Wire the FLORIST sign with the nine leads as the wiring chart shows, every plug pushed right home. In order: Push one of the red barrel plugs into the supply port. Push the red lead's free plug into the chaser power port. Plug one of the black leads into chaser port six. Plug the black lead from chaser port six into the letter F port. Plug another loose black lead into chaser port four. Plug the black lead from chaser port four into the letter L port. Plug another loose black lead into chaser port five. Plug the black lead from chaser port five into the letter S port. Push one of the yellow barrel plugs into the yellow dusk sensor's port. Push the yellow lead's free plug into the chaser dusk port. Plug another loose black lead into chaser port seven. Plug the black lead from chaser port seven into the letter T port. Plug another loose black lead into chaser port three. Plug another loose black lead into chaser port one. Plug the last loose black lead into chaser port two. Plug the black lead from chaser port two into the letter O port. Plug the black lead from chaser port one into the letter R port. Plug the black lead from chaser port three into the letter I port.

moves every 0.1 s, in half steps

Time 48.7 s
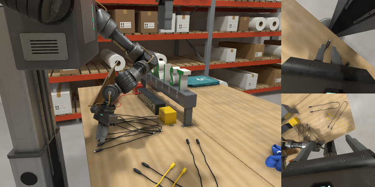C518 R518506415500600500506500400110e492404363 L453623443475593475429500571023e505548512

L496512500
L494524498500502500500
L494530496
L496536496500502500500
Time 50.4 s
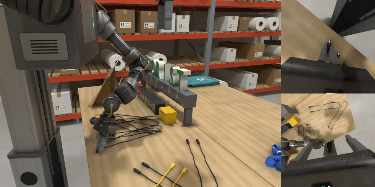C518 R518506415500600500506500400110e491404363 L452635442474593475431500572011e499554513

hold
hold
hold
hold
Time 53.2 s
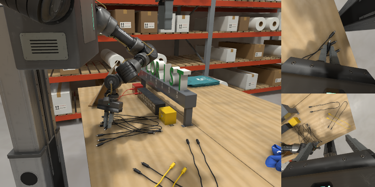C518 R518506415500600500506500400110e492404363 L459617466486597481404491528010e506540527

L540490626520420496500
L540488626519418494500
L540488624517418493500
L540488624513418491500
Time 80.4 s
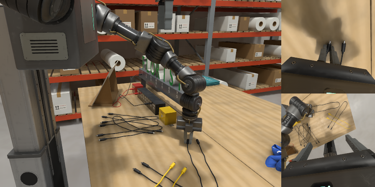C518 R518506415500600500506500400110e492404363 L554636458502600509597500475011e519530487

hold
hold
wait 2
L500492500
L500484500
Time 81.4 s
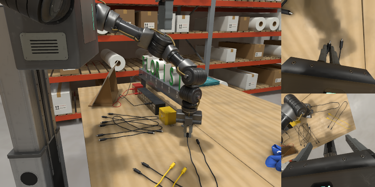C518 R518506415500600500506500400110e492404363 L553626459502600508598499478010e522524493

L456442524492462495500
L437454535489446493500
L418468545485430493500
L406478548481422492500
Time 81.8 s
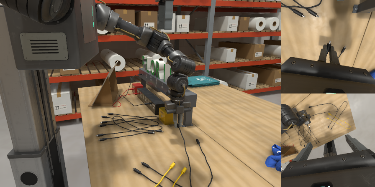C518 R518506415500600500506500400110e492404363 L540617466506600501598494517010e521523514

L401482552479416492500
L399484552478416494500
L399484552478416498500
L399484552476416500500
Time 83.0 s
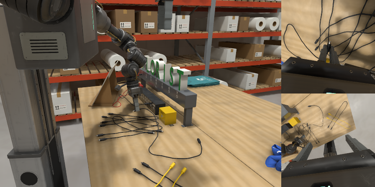C518 R518506415500600500506500400110e492404363 L493611498516598485469519593010e477527569

L487518563504416522500
L489518563504416520500
L489518565506416519500
L489518565509416517500e497486510
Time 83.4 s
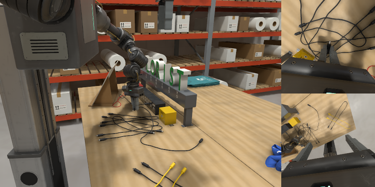C518 R518506415500600500506500400110e492404363 L491615511508600495421509561010e474525572

L489518565511416515500
L489516565511416511500
L489514565511416507500
L492510570510416503500
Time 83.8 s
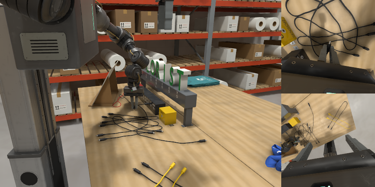C518 R518506415500600500506500400110e492404363 L489618522502600503401501515010e472523574

L496502574508416499500
L500494576505416492500
L502488578501414486500
L504484579497416482500
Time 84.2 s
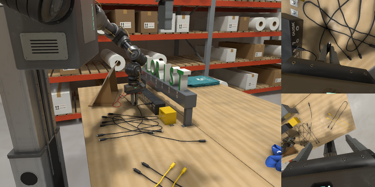C518 R518506415500600500506500400110e492404363 L489617537502600508409505459010e463517580

L505480581496414482500
L509480583494414481500
L507480583492416481500
L507480581490416481500
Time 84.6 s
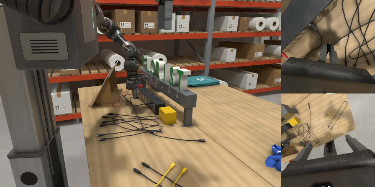C518 R518506415500600500506500400110e492404363 L490613553510599508449512415010e449507586

L507480581490416481500
L507480581487418483500
L508484579487424483500
L510490577487432485500
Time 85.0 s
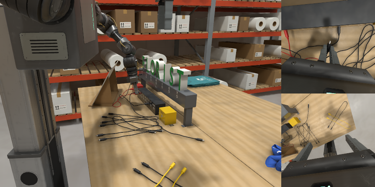C518 R518506415500600500506500400110e492404363 L492610571519598508509506401010e440498588

L511498567489448487500
L509504555493464491500
L507508537496480496500
L506508523498492498500
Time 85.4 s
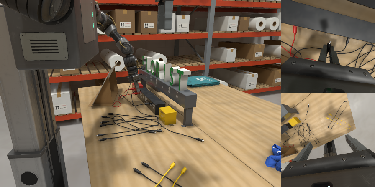C518 R518506415500600500506500400110e492404363 L493610581523597507532500405010e438496589

L503506510
hold
hold
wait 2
L502506496500500502500
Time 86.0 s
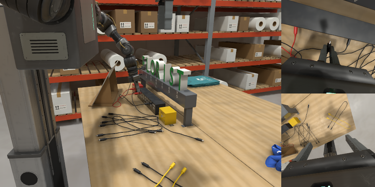C518 R518506415500600500506500400110e492404363 L494611582523597507532500405010e438496589

L503516492498500506500
L505530488497500510500
L507542487497500514500e541538491
L511550483497500516500
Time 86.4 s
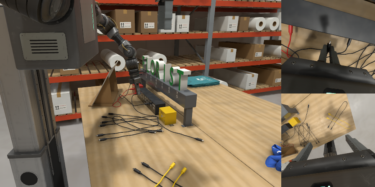C518 R518506415500600500506500400110e492404363 L494616580517598506532500405010e443501588

L515552483495500516500
L511546487497500512500
L511536493497500508500
L512524499500500504500
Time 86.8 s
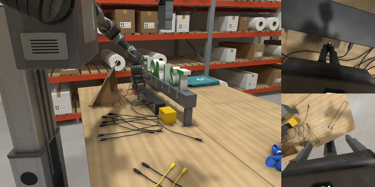C518 R518506415500600500506500400110e492404363 L497626578509600503532500405010e451509585

L514516503
L516506505
L518502505
L518500505
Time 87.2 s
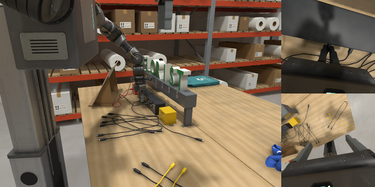C518 R518506415500600500506500400110e492404363 L499628578508600503532500405010e454512584

L522502506
L524502506
L525502508
L525502508
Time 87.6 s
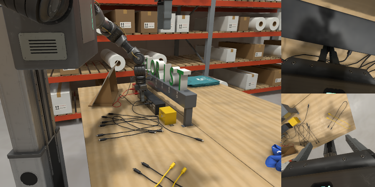C518 R517506415500600500506500400110e492404363 L501627579507600502532500405010e455513583

hold
L518502505
hold
hold
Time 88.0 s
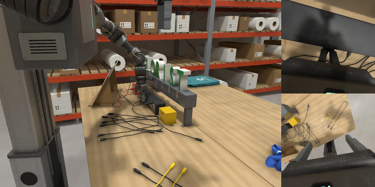C518 R517506415500600500506500400110e492404363 L501627579506600502532500405010e456513583

hold
L512502503
L504502500500500496512
hold
hold
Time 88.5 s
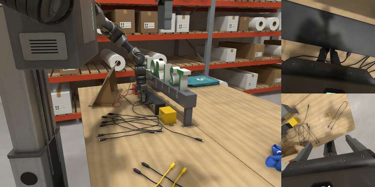C518 R518506415500600500506500400110e492404363 L502628579508600502532500405022e455513583

hold
hold
L494498500
hold
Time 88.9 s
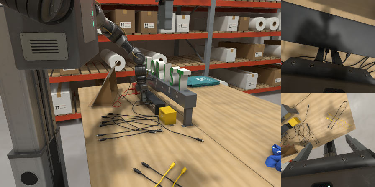C518 R518506415500600500506500400110e492404363 L502628579508600502532500405022e455513583

R500500502
R502500500 L504502498
L502500498
R500500498
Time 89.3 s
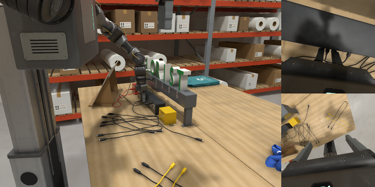C518 R518506415500600500506500400110e492404363 L502628579508600502532500405022e455513583

hold
L498494500
L496486498
L491470493
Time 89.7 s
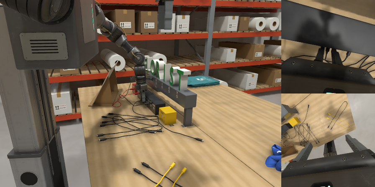C518 R518506415500600500506500400110e492404363 L501627579508600502532500405022e454512584

L485458487
L478448472
L476446452498502498500
L478452426
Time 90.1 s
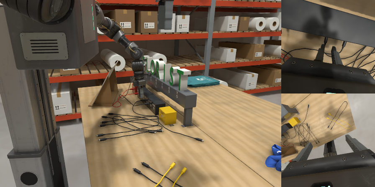C518 R518506415500600500506500400110e492404363 L498617574509600502532499405022e449505586

L482466404496504498500
L490484383494506496500
L495494371492508495500
L499500363493508493500e537536485
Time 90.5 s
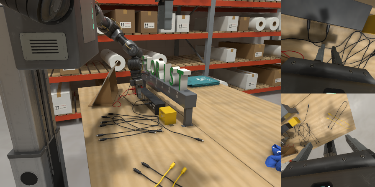C518 R518506415500600500506500400110e492404363 L495613553512599499528496404022e450506586

L499500363493508493500
L499500365495508494500
L499500365494508496500
L507500366495514494500
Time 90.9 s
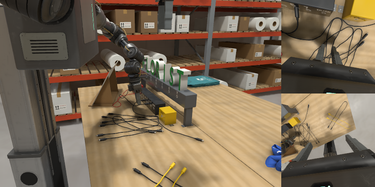C518 R518506415500600500506500400110e492404363 L495613526516599494522491403022e460517581

L515500367495520494500e581564444
L527500368497528492500e592562431
L535498368499534490500e599558420
L539498371501540490500
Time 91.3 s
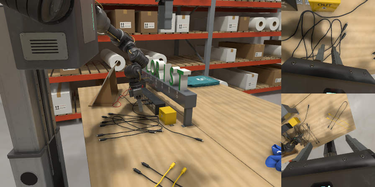C518 R518506415500600500506500400110e492404363 L500613500520597489504488401022e477529568

L542500375501540488500
L552502384503540488500
L565502397503538488500
L583504421503534490500
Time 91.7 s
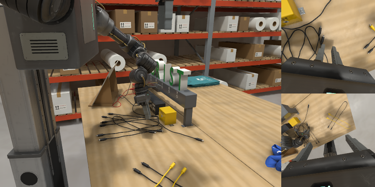C518 R518506415500600500506500400110e492404363 L510613477524596484477490403022e493537549

L599508444503530490500e546496450
L615510463503526492500e541486463
L626510476503524492500e539482467
L632510485503522492500e537482465
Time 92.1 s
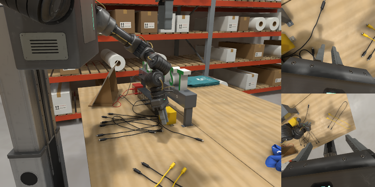C518 R518506415500600500506500400110e492404363 L532615468525595482458494409022e502535540

L632510487503522492500e540482459
L630514487503522492500e538484453
L624516486503522492500e539486445
L605520489503518492500e531490446
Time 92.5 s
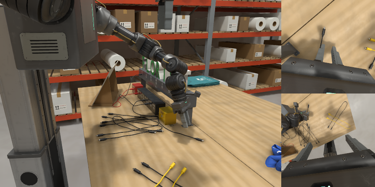C518 R518506415500600500506500400110e491404363 L557618465527594480444498417022e510532530

L581522493501512492500e524496452
L550522496500506494500
L526520500500504496500
L508512501
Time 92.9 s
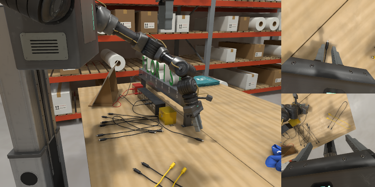C518 R518506415500600500506500400110e492404363 L569622463528593478439500421022e514532523

hold
hold
hold
hold
L500506502500498500500
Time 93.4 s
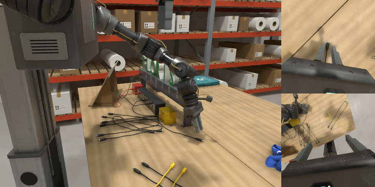C518 R518506415500600500506500400110e492404363 L569623463529593478439500421022e513532523

L500514502500496502500
L498524500500492502500
L498530498500490500500
L498536500500492500500
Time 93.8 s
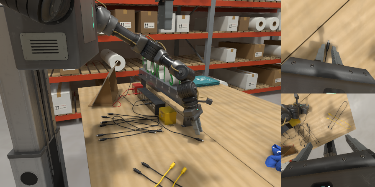C518 R518506415500600500506500400110e492404363 L569627464529594480443500418022e513535521

L498538500500494500500
L500534500500496500500
L500526500
L500518500
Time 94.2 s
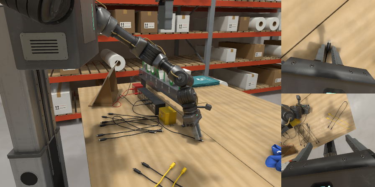C518 R518506415500600500506500400110e492404363 L569634464529594481445500416022e511538517

L500512500
hold
hold
hold
L500500502500498500477
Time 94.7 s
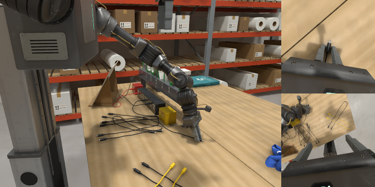C518 R518506415500600500506500400110e492404363 L569636464529594481445500416022e511539516

hold
hold
hold
hold
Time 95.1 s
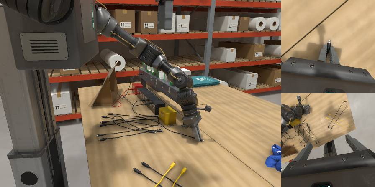C518 R518506415500600500506500400110e492404363 L569636464529594481446500416011e511539516

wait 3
L500494498
L500484498
L500468500
L498452502
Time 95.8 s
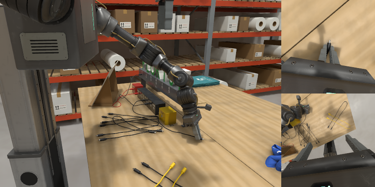C518 R518506415500600500506500400110e492404363 L569634464530594481446500416011e511538518

L490436505500498500500e507468541
L475426514500494500500e504466550
L454424524500488502500e493470564
L435426535500482504500e484476569
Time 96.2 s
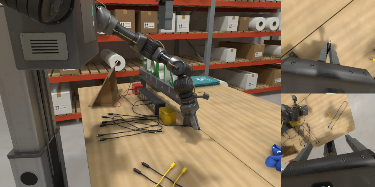C518 R518506415500600500506500400110e492404363 L566621465531593482448500414011e511532528

L418430545500476504500e476480572
L405436554502474504500e472480570
L404442564502472504500e468480568
L412448573502474504500e468474568
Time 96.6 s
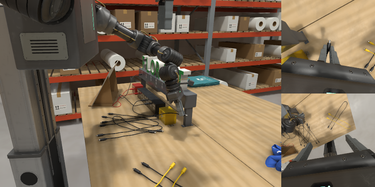C518 R518506415500600500506500400110e492404363 L547606476532594488465500406011e506528542

L426456588502476502500
L437462601502480502500
L447468612500482502500
L454472621500484502500
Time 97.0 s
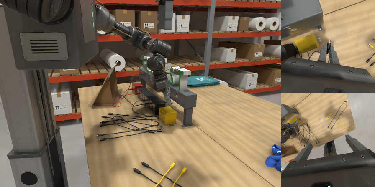C518 R518506415500600500506500400110e492404363 L534598495532594493478500402011e496522558

L458474625500486502500
L460474625500486502500
L460472623500486500500
L460472621500486500500
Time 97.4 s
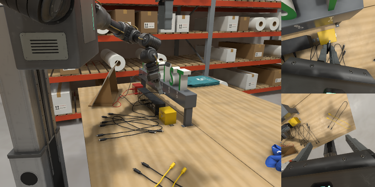C518 R518506415500600500506500400110e492404363 L526592520532595496488500401011e477513576

L460472623500486500500
L460474623500486500500
L462476625502484498500
L466480626506480495500
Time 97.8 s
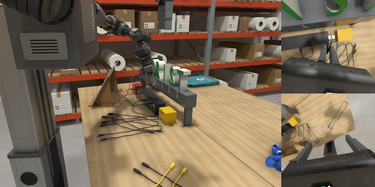C518 R518506415500600500506500400110e492404363 L518587544533595500498500400011e455501586

L475490628511472491500
L483500631515466487500
L489506634516460481500
L489506634514458479500
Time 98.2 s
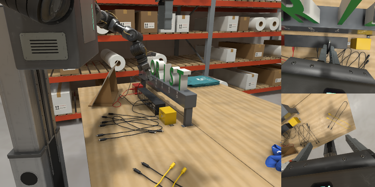C518 R518506415500600500506500400110e492404363 L514586570539591515520508402011e441493589

L481496629503462482500
L474486622493468487500
L464472617480472494500
L459464611474478500500e452460498
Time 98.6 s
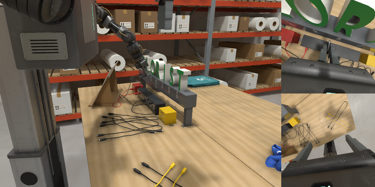C518 R518506415500600500506500400110e492404363 L509584595542588522543502410011e431484589

L453464610476486504500e458472497
L449472610481496506500
L445484610491508509500
L445496608501518510500
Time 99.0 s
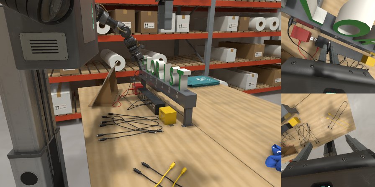C518 R518506415500600500506500400110e492404363 L499578616538592511546492412011e425480589

L458506597507522509500
L477512580511522507500
L501514558510516505500
L517514540506510504500
